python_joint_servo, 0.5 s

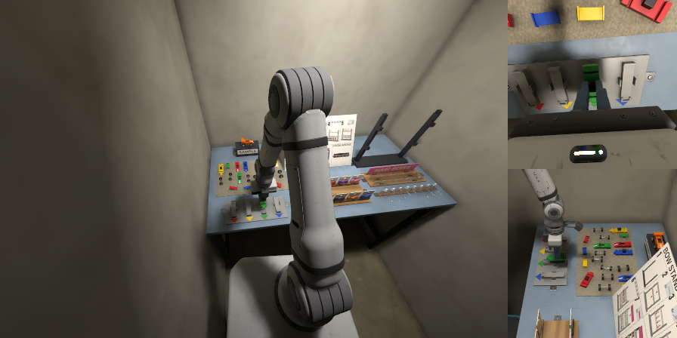R joints -12 32 129 1 19 6, 448 80 858, -1 0 -100, 9 -100 0, 11. Torso joints 532. Base. Head -3 48. Camera 3 146 1563, 67 -3 -74, -5 -100 0
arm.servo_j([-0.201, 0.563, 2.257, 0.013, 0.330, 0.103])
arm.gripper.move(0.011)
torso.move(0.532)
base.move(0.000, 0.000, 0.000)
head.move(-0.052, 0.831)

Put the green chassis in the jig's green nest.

arm.servo_j([-0.203, 0.567, 2.295, 0.018, 0.291, 0.109])
arm.gripper.move(0.000)
